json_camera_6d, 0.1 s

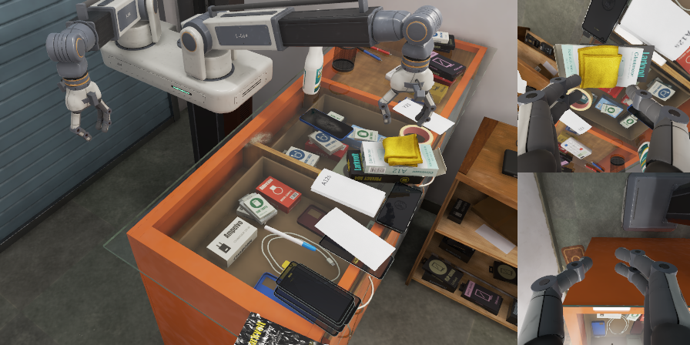R -442 -112 1141, -1 71 70, 50 -61 62, 30, tips 0 -24 145, 12 23 146, -12 23 146. L 363 -134 1060, 8 72 69, -99 0 11, 60, tips 0 39 145, 12 -38 146, -12 -38 147. Camera 825, 1 -71 -70
{"right": {"position": [-0.442, -0.112, 1.141], "rotation": [-0.867, -0.355, 0.351, 0.499, -0.607, 0.619], "gripper": 0.030, "thumb": [0.000, -0.024, 0.145], "index": [0.012, 0.023, 0.146], "middle": [-0.012, 0.023, 0.146]}, "left": {"position": [0.363, -0.134, 1.060], "rotation": [-0.078, 0.698, -0.712, -0.994, 0.002, 0.111], "gripper": 0.060, "thumb": [0.000, 0.039, 0.145], "index": [0.012, -0.038, 0.146], "middle": [-0.012, -0.038, 0.147]}}

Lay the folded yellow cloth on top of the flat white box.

{"done": true}
